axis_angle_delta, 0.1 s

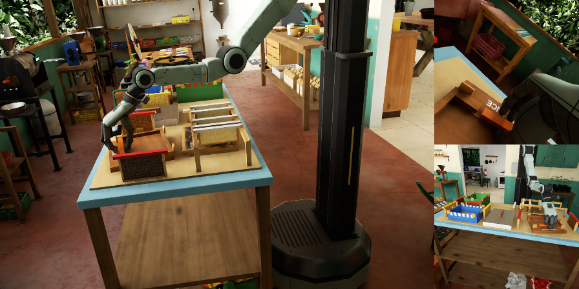R 806 225 911, -1 3 -100, 98 20 0, 27, tips 19 33 148, 31 79 150, 9 79 150, -13 48 79. Base. Camera 537 1425 1403, -6 -91 -40, -99 10 -8

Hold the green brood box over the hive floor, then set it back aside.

position: -0.2 -0.9 1.6; rotation: 0.08 -0.26 -0.96 1.3; gripper: 3.8; thumb: 0.0 -0.7 0.0; index: 0.0 0.6 0.0; middle: 0.0 0.6 0.0; ring: 0.0 0.0 -0.1
base: 0.0 0.0 0.0
